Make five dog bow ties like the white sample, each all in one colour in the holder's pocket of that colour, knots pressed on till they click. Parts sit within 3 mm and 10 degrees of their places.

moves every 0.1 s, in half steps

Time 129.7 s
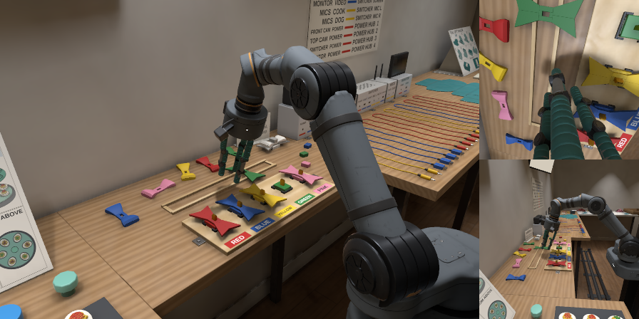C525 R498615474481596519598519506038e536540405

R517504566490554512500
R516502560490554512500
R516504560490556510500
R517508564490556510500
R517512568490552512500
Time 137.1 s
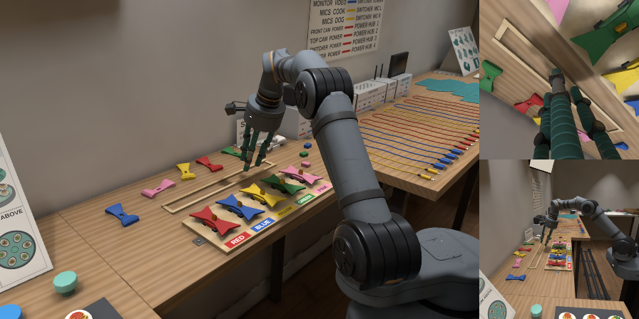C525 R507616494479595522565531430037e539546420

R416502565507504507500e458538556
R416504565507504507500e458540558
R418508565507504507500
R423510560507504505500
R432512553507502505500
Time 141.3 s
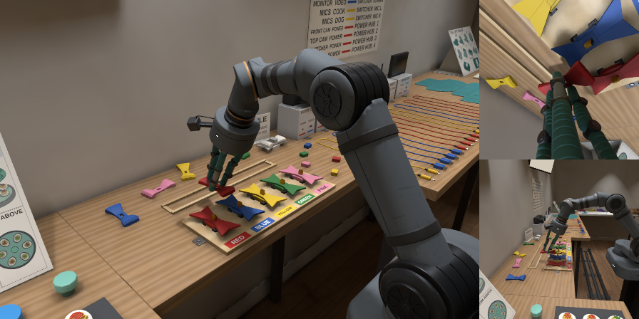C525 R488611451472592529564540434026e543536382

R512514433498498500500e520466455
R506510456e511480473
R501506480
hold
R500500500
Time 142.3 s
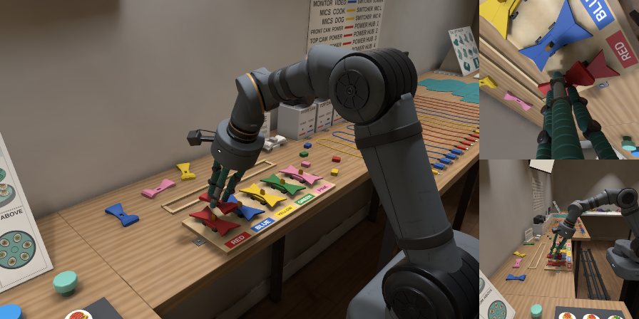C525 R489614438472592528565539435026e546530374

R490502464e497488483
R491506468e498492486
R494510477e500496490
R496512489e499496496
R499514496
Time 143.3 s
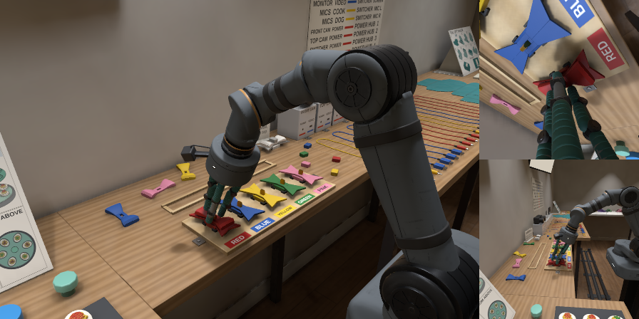C525 R488619432473592527565538434026e545529371

hold
hold
R500500500500500500510
hold
hold
hold
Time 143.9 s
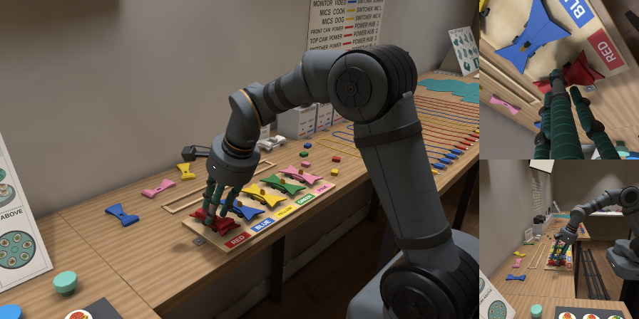C525 R488619432473592527565538434036e545529371

R500492500
R500474500
R481464503
R447468511
R418484518
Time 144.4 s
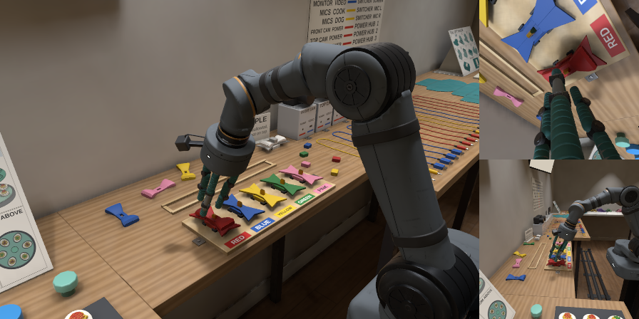C525 R483613433473592527565539434036e542529372

R399500523
R392510524500498502500
R390512526
R388514525
R388514525502498502500
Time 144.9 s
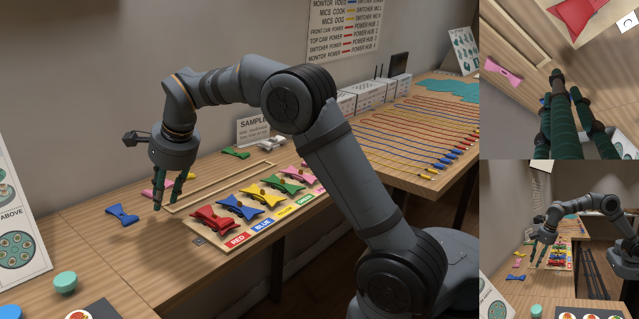C525 R455615440474593527566537434036e521539385

R392516524
R399518523501498504500
R415516520
R441512514
R466506508
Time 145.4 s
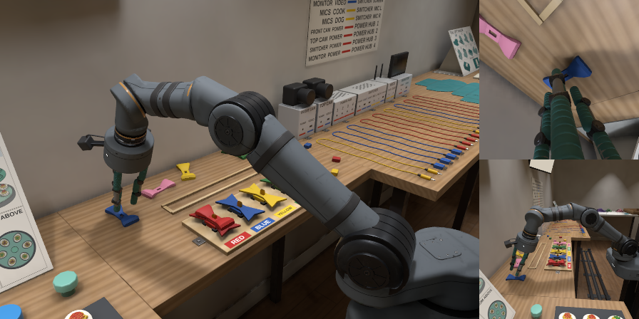C525 R431619445473593527566538435036e503552396

R486502502
hold
hold
hold
R500510502
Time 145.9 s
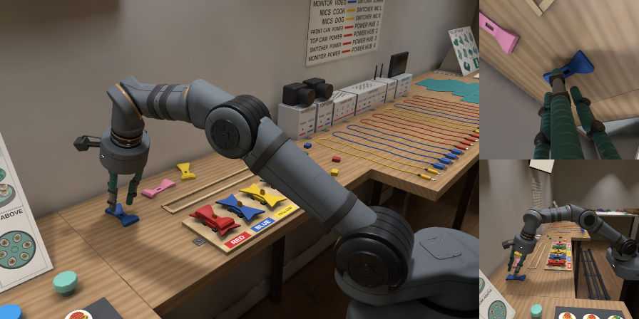C525 R429619445472592527566539436036e502553397

R500520502
R502528500
R502528500
R502524500
R500516500500500498485
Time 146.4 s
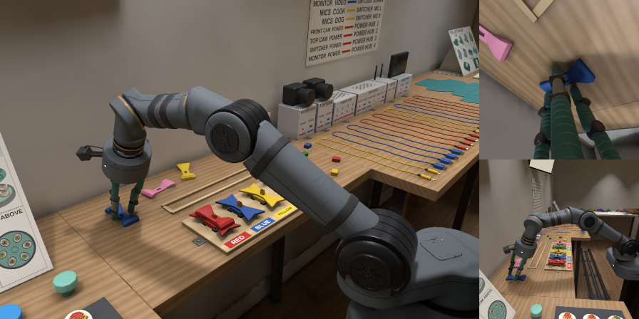C525 R430626445472592527566539436036e502555396

R500508502
R498504502
hold
hold
hold
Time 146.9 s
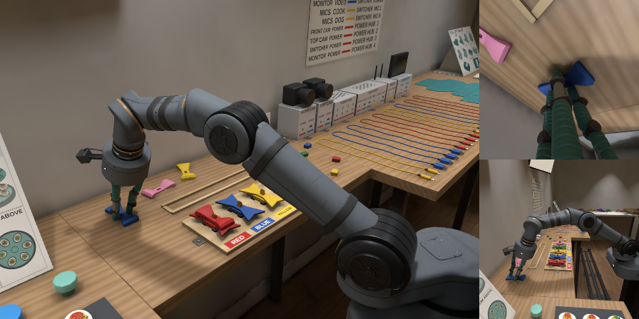C525 R429627445473592527566539436026e501556396

R500484502
R502464500500500500505
R520442499
R545436500
R575452503e559452476
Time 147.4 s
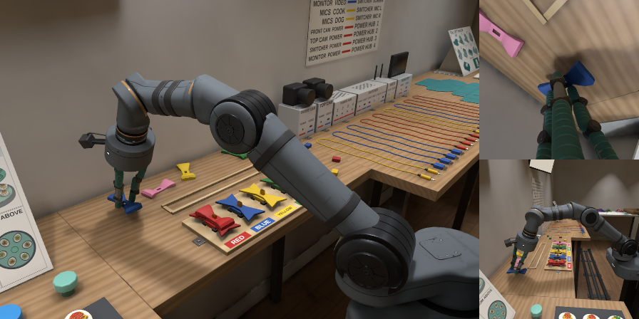C525 R434616446472592528566539436026e505549395

R599476503
R611490503
R613494503500502498500
R613496503
R611494503
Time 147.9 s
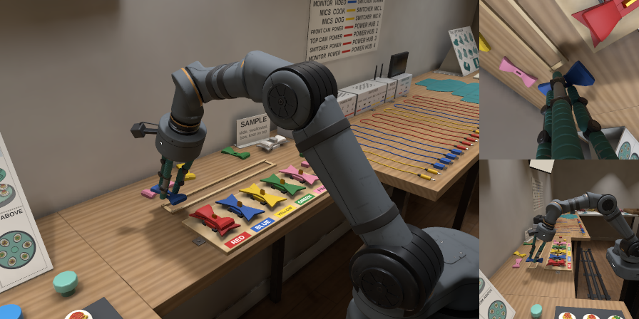C525 R462612447471592528565540436026e527536386

R611494503
R611496505
R613496505498502498500
R611498503
R605506502
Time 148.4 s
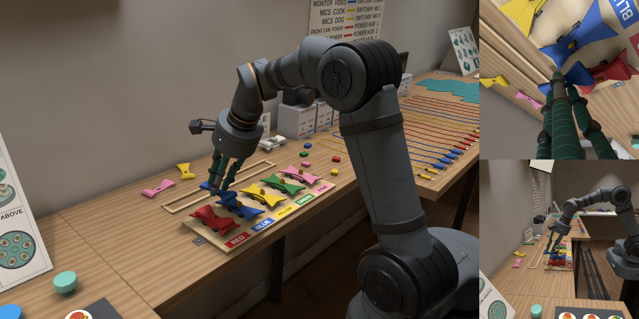C525 R492611448471592528565540435026e545528379

R595512504
R570514504
R544510504
R522506502500502498500
hold
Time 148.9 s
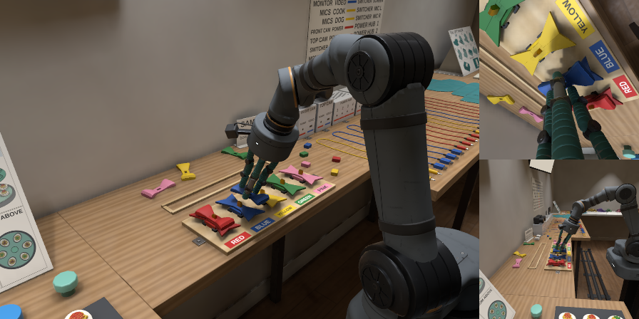C525 R509613448472592528565539435026e551525376

R500500500
hold
hold
hold
R488500498
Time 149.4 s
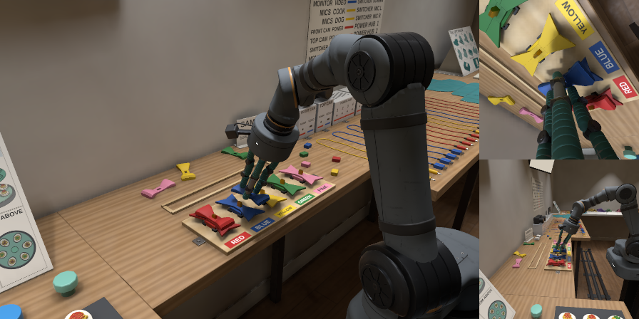C525 R508613448473592528565539434026e551525376

R477504494
R469508491
R471512491500500500500
R483512495
R494514499
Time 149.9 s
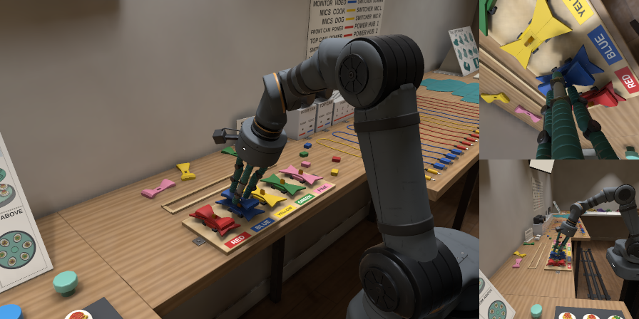C525 R502616446473592528565539434026e549526377

R500514500e502510502
R500516500
R500514498
R500510500
hold
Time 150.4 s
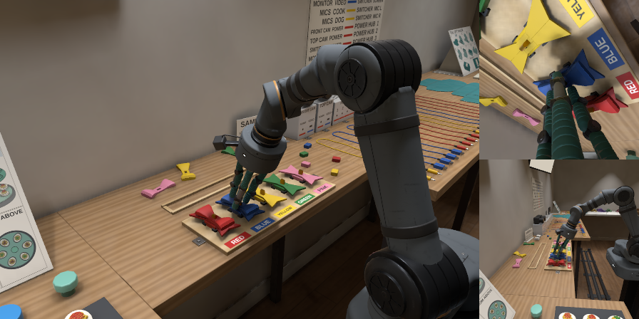C525 R502619446473592528565539434026e549528378

R500502500
hold
hold
R500500500500500500510
hold
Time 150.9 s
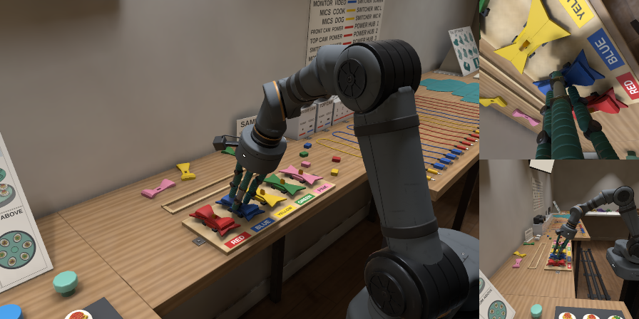C525 R502619446473592528565539434031e548528378

hold
hold
R500498500
R500484500
R497468504
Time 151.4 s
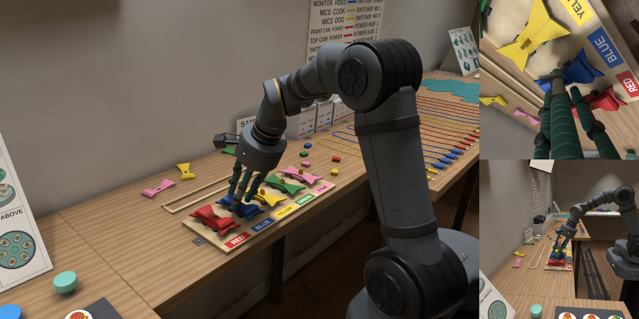C525 R502617446473592528565539434036e549528378

R481464527500506500500
R462470554500512500500
R446488576502518502500
R438502587502520502500
R436508588504520503500
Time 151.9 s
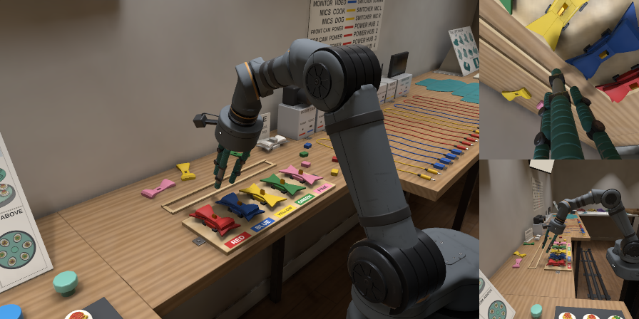C525 R490613464477592532555539426036e539531389

R433510592504520503500
R433512592504520503500
R433512592503520505500
R434512590505520505500
R436512588506522503500
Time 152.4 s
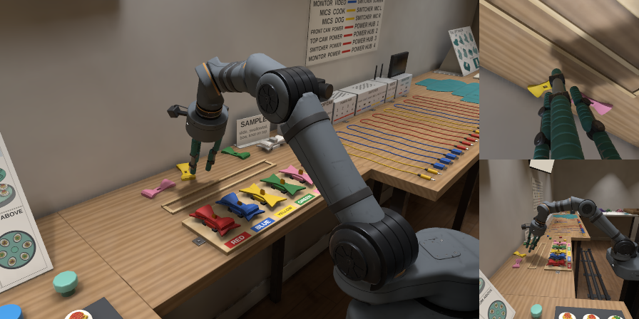C525 R473616488483591538539541418036e523544411

R439514585504520503500
R444516580503516505500
R459514560503510505500
R473510536504506503500
R485504516
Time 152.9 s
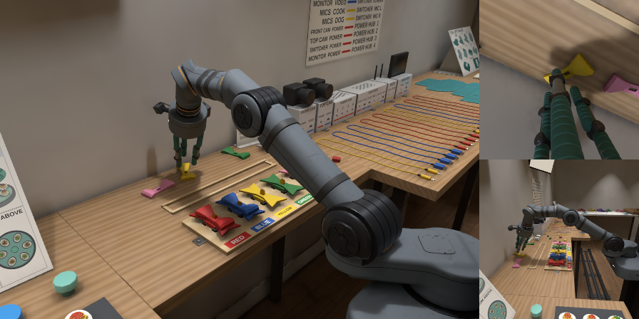C525 R462619503487590541529543415036e512557429

hold
R498498502
hold
hold
R500510502
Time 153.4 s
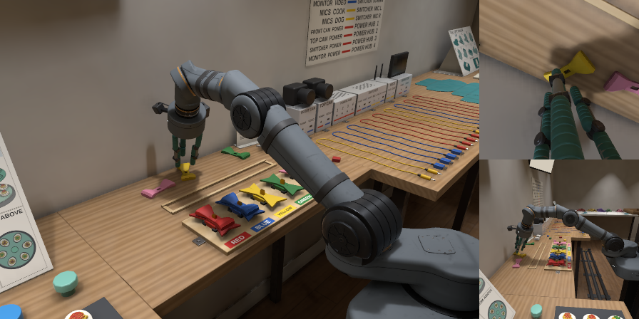C525 R461619504486590542529544415036e511558429

R502520502
R502528500
R500530500e494520497
R500524500e494518499
R500516500500500500485
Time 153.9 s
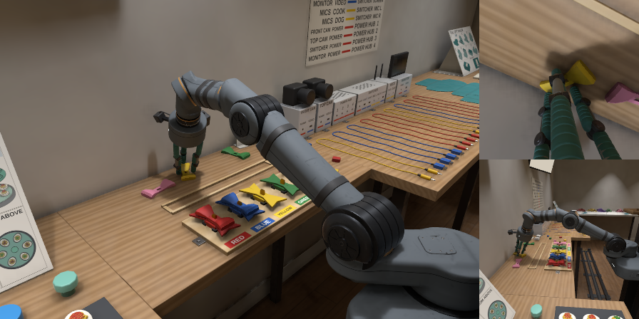C525 R462626504486590542529544415036e511562429

R500508500
R500502502
hold
hold
R500500500
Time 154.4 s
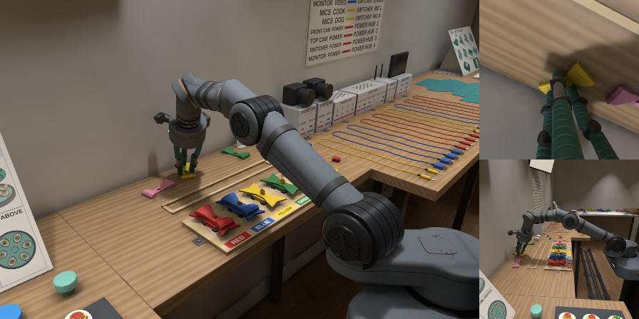C525 R462627504486590542529544415026e511562429

hold
R500498500500500500505
R500484500
R502464498
R518444489500498500500
R538436478500492500500
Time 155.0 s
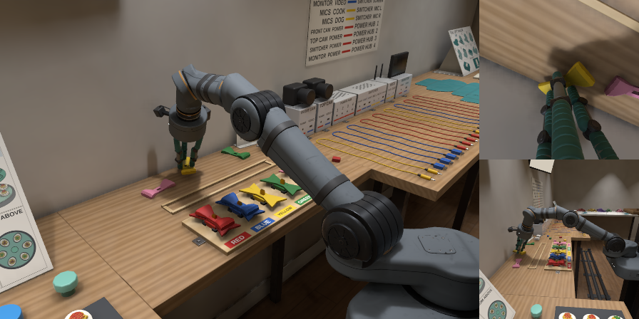C525 R463620504486590542529544415026e512558428

R566450461500486500500
R586474448498480500500
R595488441498478498500
R595492441498480498500
R595494443498480498500
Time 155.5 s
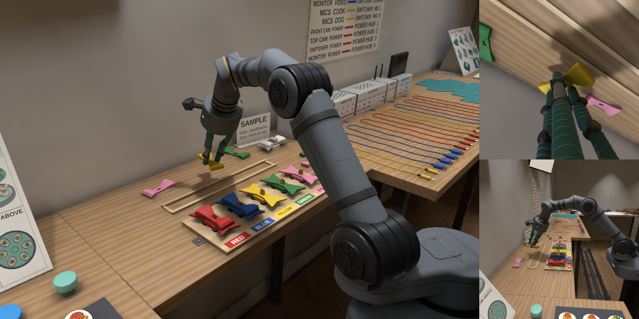C525 R484612490478589539543545422026e530541410

R597494444498480498500
R597496444498478498500
R595498443498476498500
R590504447498478498500
R581512453498484498500
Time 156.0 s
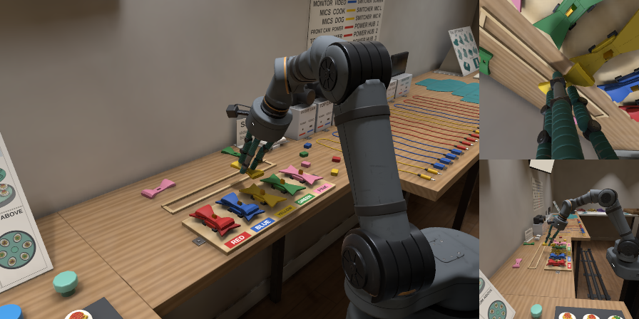C525 R510611475470589534558545433026e547530395

R561514466496488497500
R538510478496492497500
R518506491498496498500
R507504497
hold
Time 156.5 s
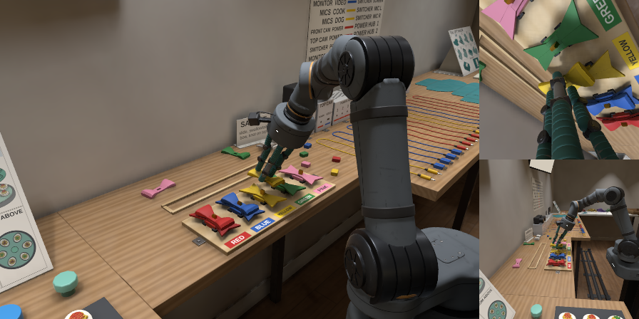C525 R519613469469590532563544436026e552528391

hold
hold
hold
R497500493
R495500483
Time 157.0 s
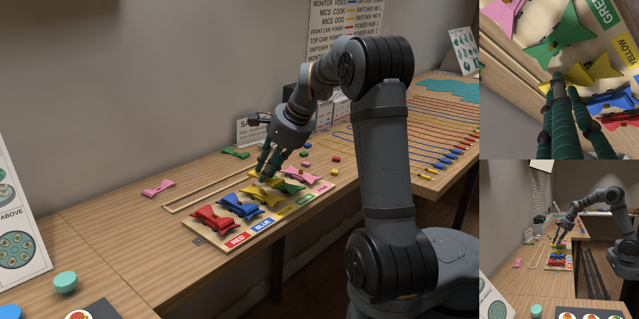C525 R519613468469590531563544436026e552528390

R493502470e506502475
R492502464498500500500
R493506468
R496510479
R498514489
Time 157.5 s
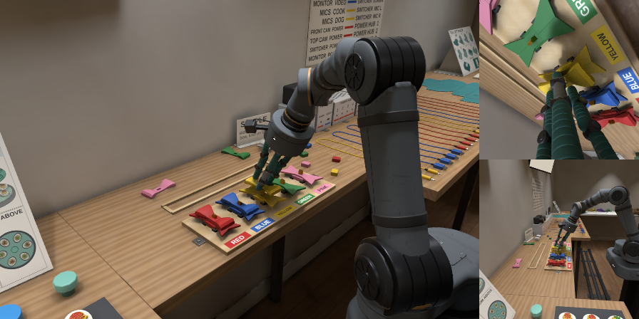C525 R517615461469590531563544436026e553528385

R501512496500498500500
R500514500
R500516500
R500514500
R500510500
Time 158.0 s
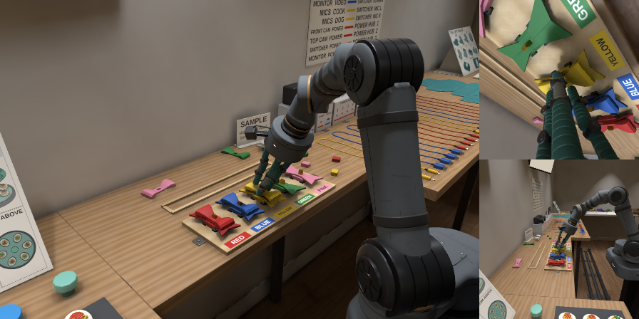C525 R517619461469590530564543436026e553528386

R498506500
hold
R500500500
hold
R500500500500500500510
hold
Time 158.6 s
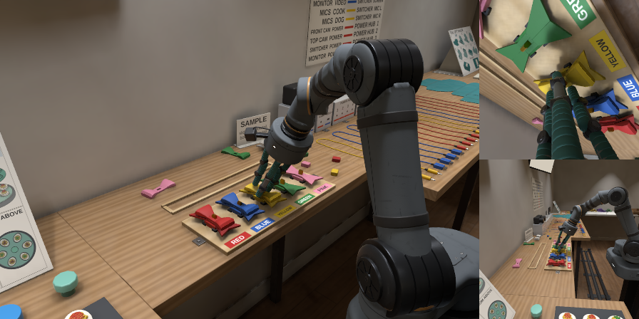C525 R517619461469590530564544436028e553529386

hold
hold
R500496500
R500484500
R499470506
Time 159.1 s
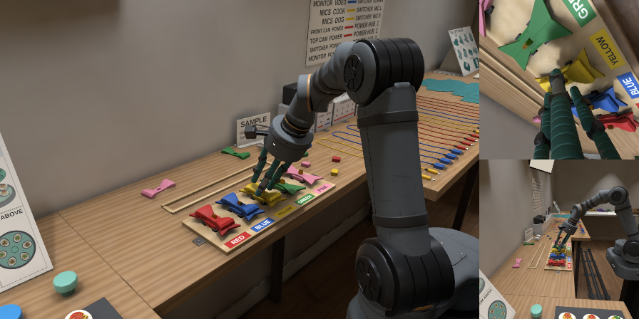C525 R517617461469590530564544436036e553528385

R493464529
R485468560500498500500
R479486586500494500500
R477502599500494500500
R476508605500494502500
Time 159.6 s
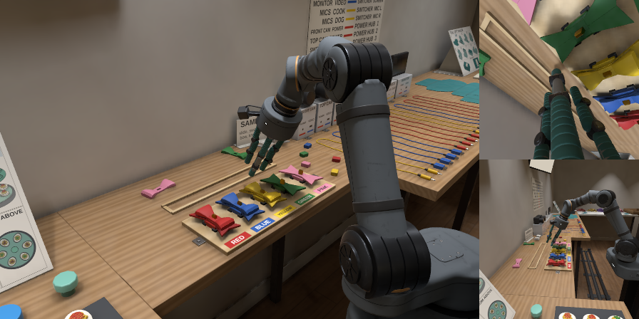C525 R512612480469590529566543438036e548532400

R475508607502494502500
R475510607502494502500
R474510605502494502500
R474510605504492503500
R474508605504492503500
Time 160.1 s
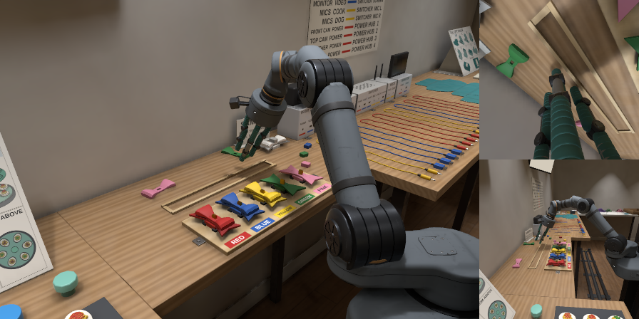C525 R506615509467590527570543443036e543543428

R474510605504494503500
R474512605504494503500
R475514599502494502500
R478514590502496502500
R484514568504496503500
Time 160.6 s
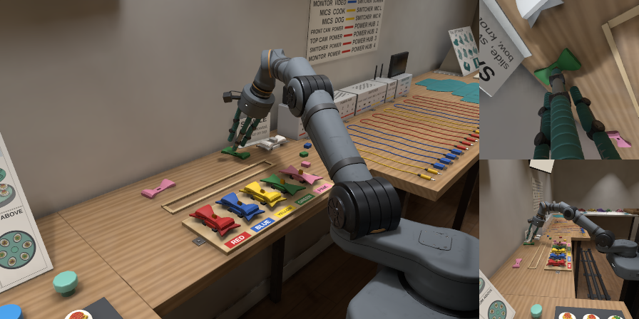C525 R500618534466591525573542446036e542557457

R489508543
R493502519
R495500507
hold
hold
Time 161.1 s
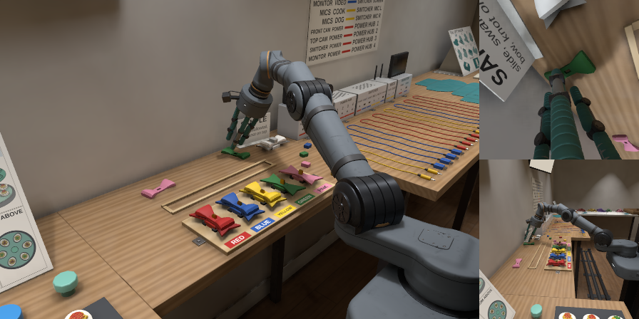C525 R498619538464590526573544447036e542561463

hold
hold
R500510500
R500522500
R500528500498502500500e494520499
R502528502e496520499
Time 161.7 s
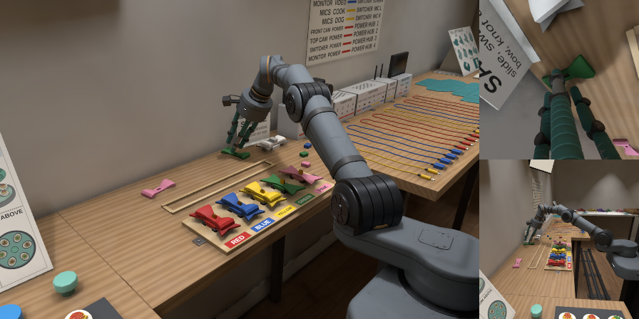C525 R498623538464590526572544447036e542563463

R502524502500502498500
R500518500500500498485
R498508500500500500500
hold
R500502502
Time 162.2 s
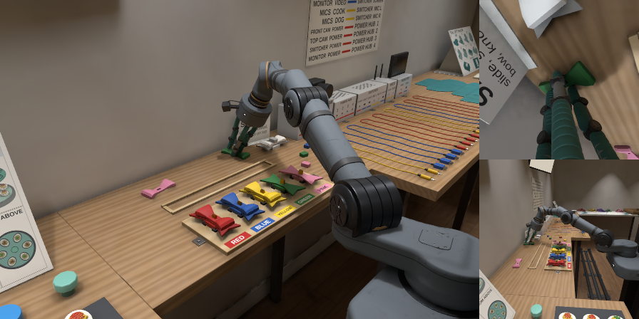C525 R498627538465590526572544446027e541565463

hold
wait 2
R500500500500500500505
hold
hold
R500484500
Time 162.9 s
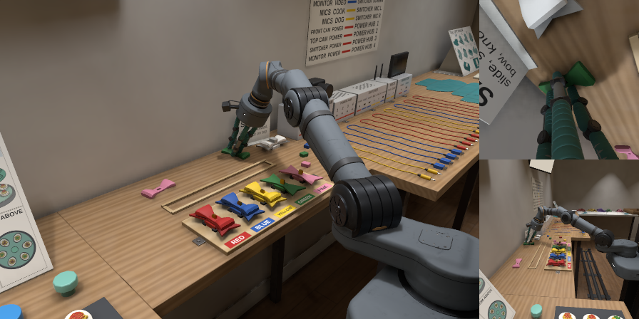C525 R498626538465590526572543446026e541565463

R500466498
R511444486
R522434467500502500500
R539450440500504500500e514424429
R551474417500506500500
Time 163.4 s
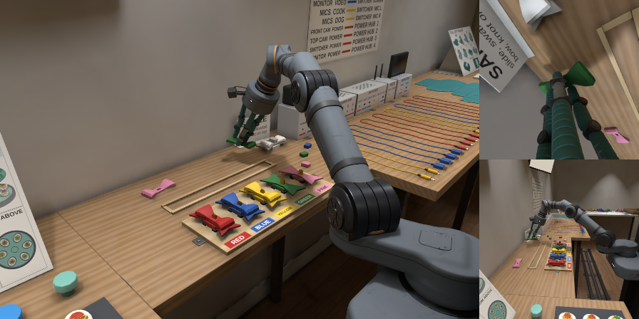C525 R504613529465589527571545445026e543554455

R557488406498508498500
R559492407498508498500
R560494409496508497500
R560494409496506497500
R558494409496506497500
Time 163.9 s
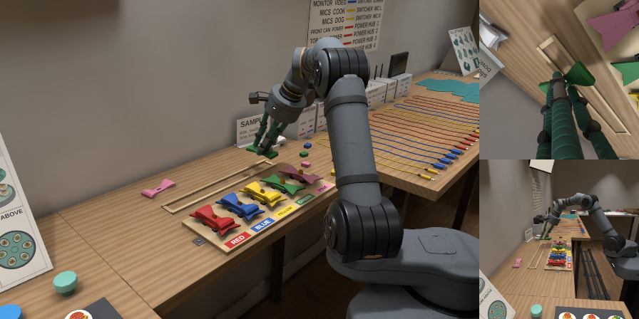C525 R520611505466589530566545440026e549538427

R558498409498508498500
R556506414498506498500
R550512423496504497500
R536512443496504497500
R522510465
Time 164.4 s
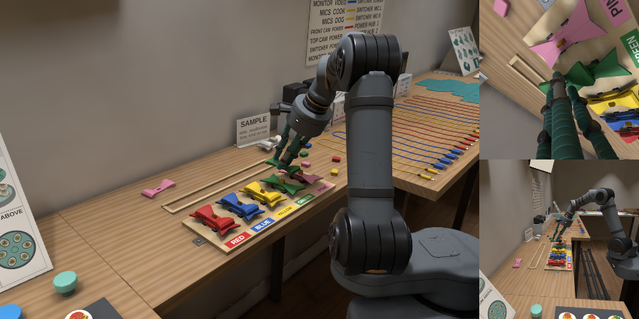C525 R533612485469590532563545437026e554529406

R511506484
hold
hold
hold
R497500491
